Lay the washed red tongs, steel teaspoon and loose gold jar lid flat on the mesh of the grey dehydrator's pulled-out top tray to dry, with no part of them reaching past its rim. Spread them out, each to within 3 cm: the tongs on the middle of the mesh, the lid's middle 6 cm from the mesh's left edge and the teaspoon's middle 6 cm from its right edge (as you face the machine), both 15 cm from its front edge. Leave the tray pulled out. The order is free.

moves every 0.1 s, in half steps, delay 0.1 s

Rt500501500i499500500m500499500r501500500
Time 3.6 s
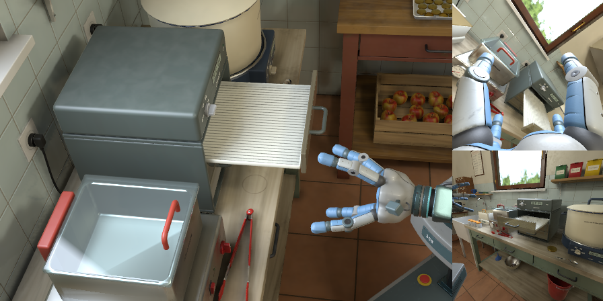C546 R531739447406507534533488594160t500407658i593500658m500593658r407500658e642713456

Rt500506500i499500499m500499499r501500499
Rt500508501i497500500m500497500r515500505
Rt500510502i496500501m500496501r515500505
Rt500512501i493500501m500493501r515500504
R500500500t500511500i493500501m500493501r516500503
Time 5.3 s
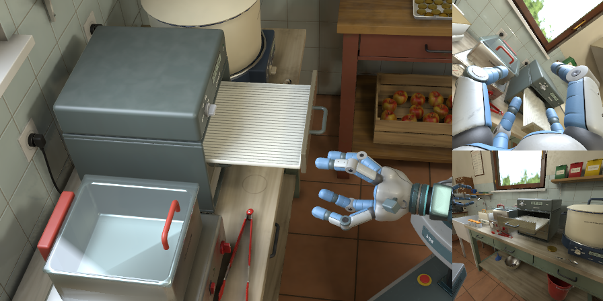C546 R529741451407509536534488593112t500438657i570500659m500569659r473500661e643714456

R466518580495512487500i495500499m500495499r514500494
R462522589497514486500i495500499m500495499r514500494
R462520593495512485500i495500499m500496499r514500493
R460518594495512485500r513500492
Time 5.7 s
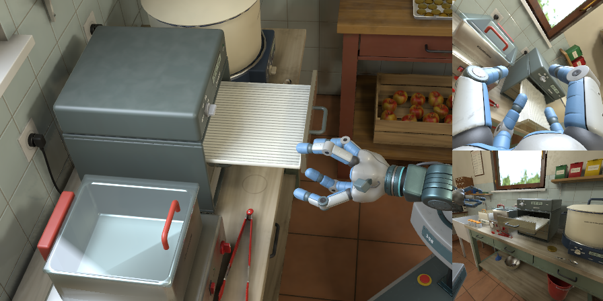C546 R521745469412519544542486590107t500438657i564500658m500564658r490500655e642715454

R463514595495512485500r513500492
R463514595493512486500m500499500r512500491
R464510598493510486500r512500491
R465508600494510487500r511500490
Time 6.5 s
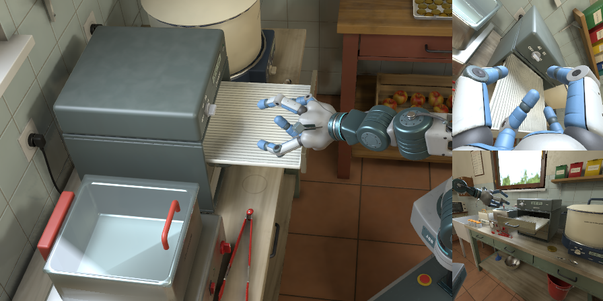C546 R507750511426540553552484584105t500438657i562500657m500562658r517500634e617715446

R485508604494504487500r504500493
R490508604495504489500r502500494
R494510604495502489500r502500495
R498512604495500489500r501500495
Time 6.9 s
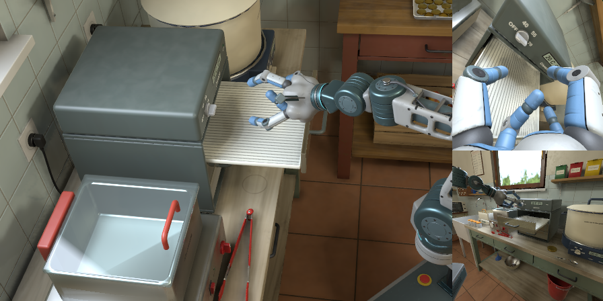C546 R504752534432549554553483583105t500438657i562500657m500562658r522500625e601714453

R506514605493500490500r501500495
R509516603493498490500r501500495
R514520603494496492500r501500495
R517522601494496492500r501500495
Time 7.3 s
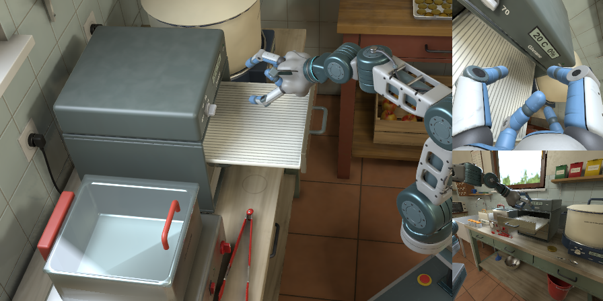C546 R505755553435556551552483584105t500438657i562500657m500562658r523500620e591713463

R519524600494496492500r501500495
R521528599494494492500r501500495
R523534596493492495500r500500495
R525540595493490495500r500500495
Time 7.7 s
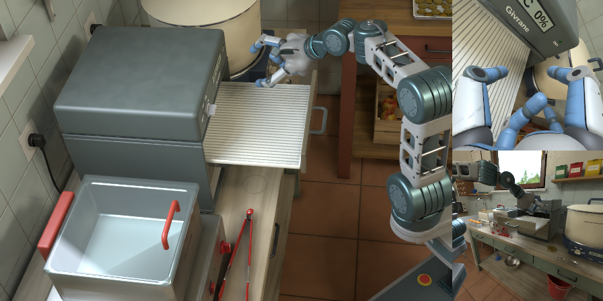C546 R509761575438563546547484587105t500438657i562500657m500562658r524500614e582713483

R525546590494486496500r500500495e487524612
R526552588492486497500r500500495e492530618
R523562580490484498500r500500495e498536620
R517572574490482498500r500500495
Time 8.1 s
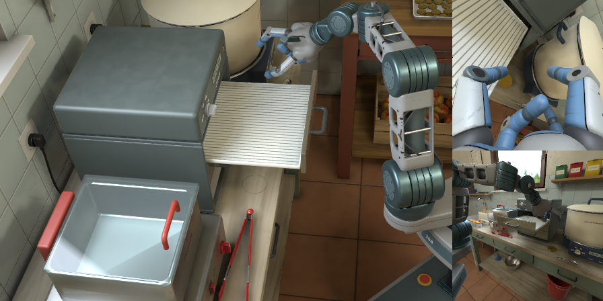C546 R515772596436568535537488592105t500438657i562500657m500562658r525500608e579720513

R507582563493480499500r500500495
R498588550493478499500r499500495
R488594533491476500500r499500495
R479598520491478500500r499500496
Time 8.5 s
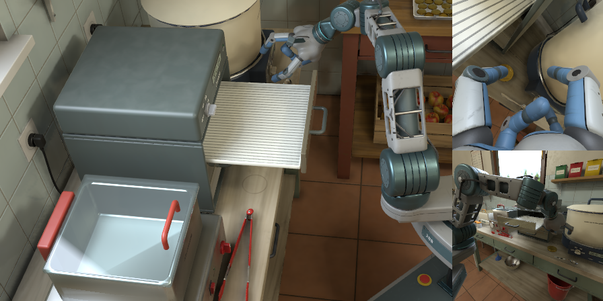C546 R515791608433571520522494597105t500438657i562500657m500562658r524500602e579730537

R473592505495480498500
R470584493496482497500
R470572486496484497500
R474564484496486497500
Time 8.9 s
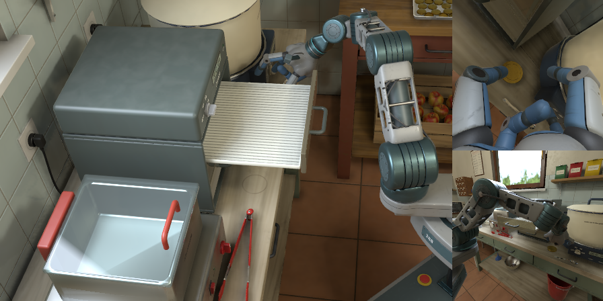C546 R509810609432573506507498600105t500438657i562500657m500562658r524500599e576739548

R478552484499490498500
R480542483499492498500
R487528487499494498500
hold
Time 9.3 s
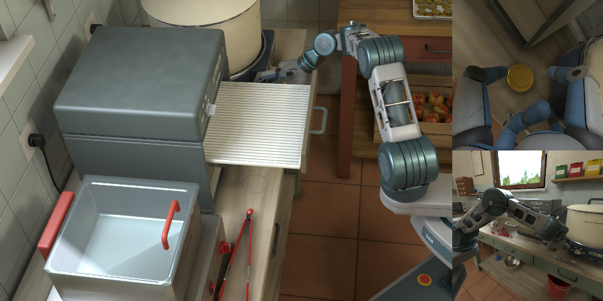C546 R505821605433574500499500600105t500438657i562500657m500562658r524500599e573744551

hold
hold
hold
R487512493
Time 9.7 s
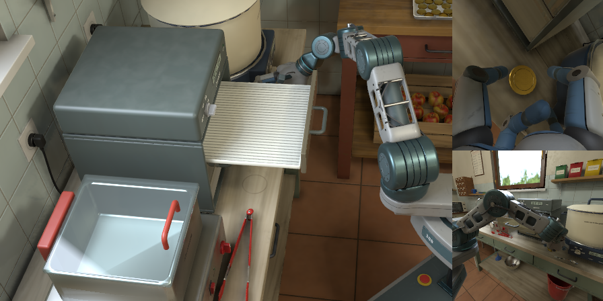C546 R505821605433574499499500600105t500438657i562500657m500562658r524500599e573744551

R475522486
R469528482
R473528487e483520493
R481522494500500500500
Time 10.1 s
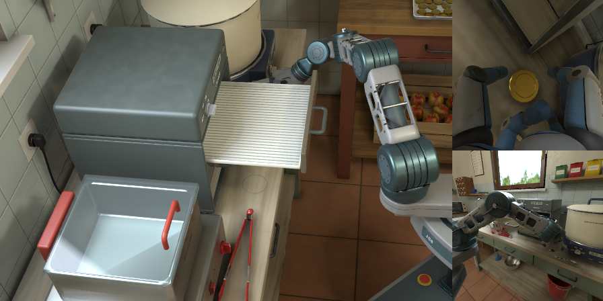C546 R500826602433574499498500600105t500438657i562500657m500562658r524500599e569747550

R487518496
R493510499
hold
hold
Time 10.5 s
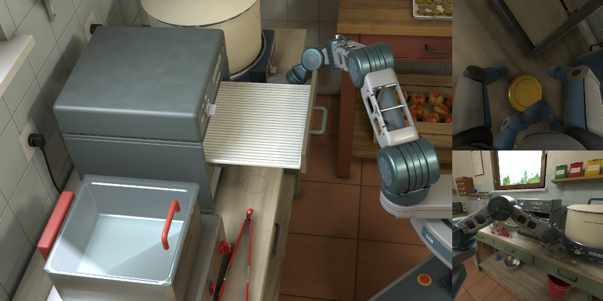C546 R497829601433574499498500600105t500438657i562500657m500562657r524500599e568749550

R496500497
R496498496
R496498496
hold
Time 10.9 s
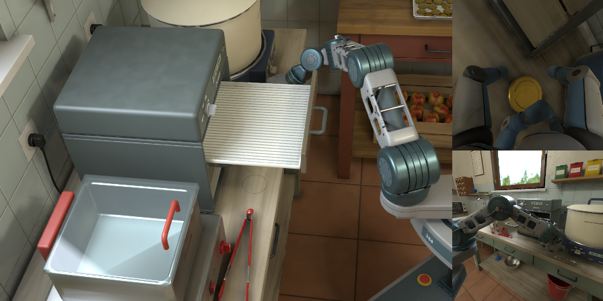C546 R496829601433574499498500600105t500438657i562500657m500562657r524500599e568748549

R500498500
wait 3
Rt500519500m500488500
Rt500507505m500495503
Rt500507504m500494502
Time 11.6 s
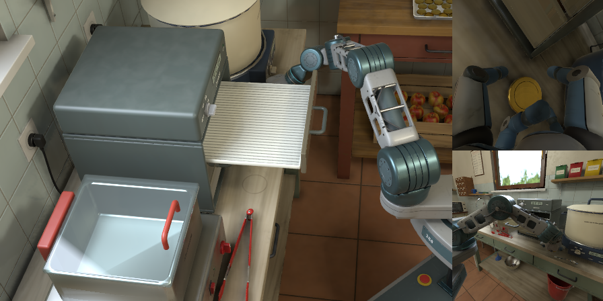C546 R496829601433574499499500600091t500447658i562500657m500557658r524500599e568748549

Rt500509503m500494502
Rt500510503m500491501
Rt500510503m500491501
Rt500511501m500491500
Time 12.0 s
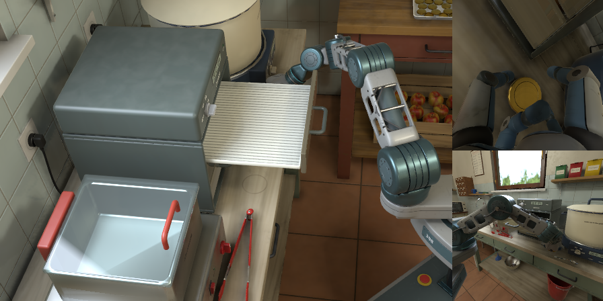C546 R496828600433574499498500600076t500454663i562500657m500550660r524500599e568748549

Rt500515499m500490500
Rm500490500
Rm500490500
Rm500488499
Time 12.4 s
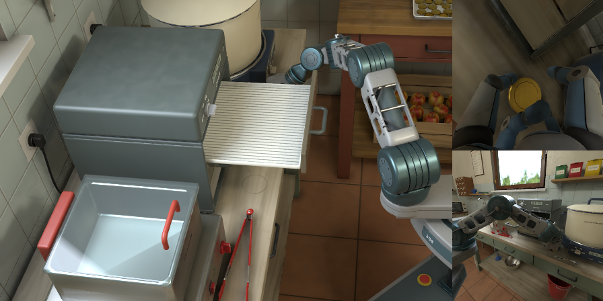C546 R496828600433574498498500600067t500460665i562500657m500546662r524500599e568748549

hold
R502506504
R513496507498502501500
R525484514496502504500
R530470516496502504500t500509499
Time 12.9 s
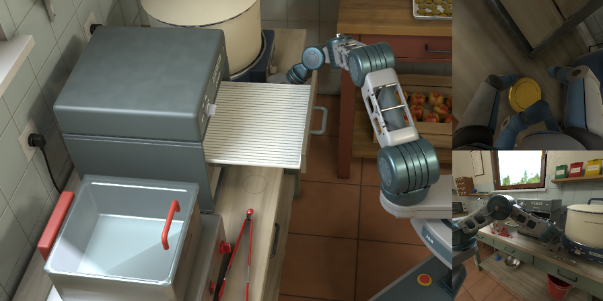C546 R499826602431573498499502600061t500463664i562500657m500544662r524500599e570747550

R526466512496502504500t500507499m499492498
R512476505
hold
R500498500
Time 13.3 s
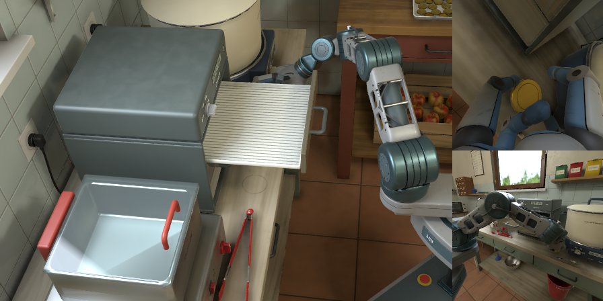C546 R502822604430571497500504600058t500466664i562500657m500542661r524500599e573746552

hold
hold
hold
R511476504499502503500
R520446508
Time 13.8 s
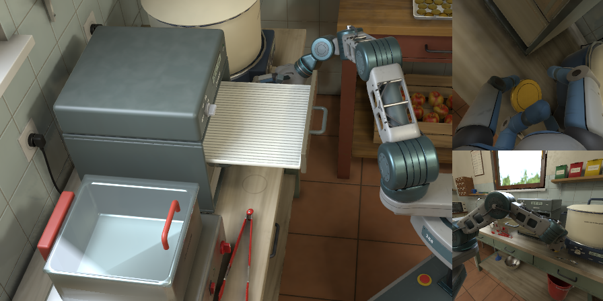C546 R503820604429571497500504600058t500466664i562500657m500542661r523500599e573745551

R525422510500502504500
R518408504500502504500
R511400499502504504500
R502394490504502503500
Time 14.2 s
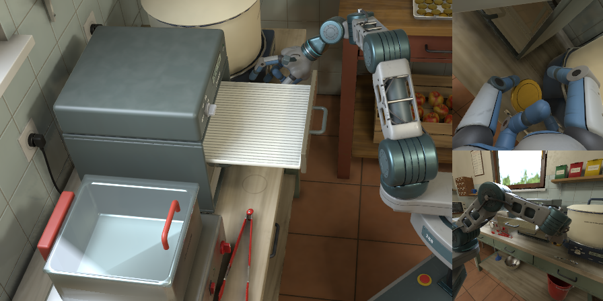C546 R507801605428569500503503600058t500466664i562500657m500543661r523500599e577736548

R495396476503502501500
R488402463504502500500
R483414444504500500500
R481428427504498500500
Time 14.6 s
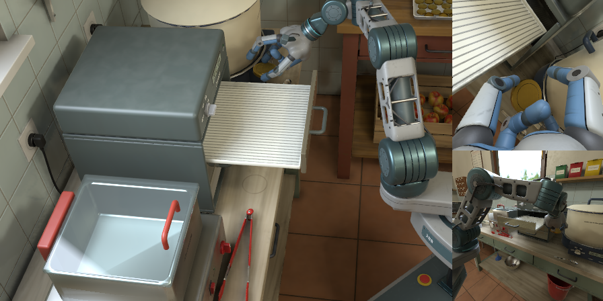C546 R506782599428569503504500600058t500466664i562500657m500543661r523500599e578729541

R479446414
R477462404502496499500
R474478399499494498500
R473492397498494496500
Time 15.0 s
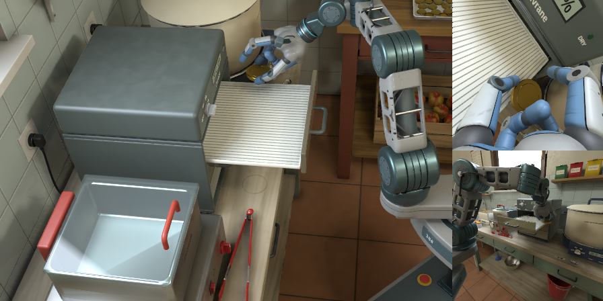C546 R500771577428569502502499600058t500466664i562500657m500543661r523500599e576720520

R475502396498494496500
R476508394500494496500
R475512396500494496500
R476512398498494496500
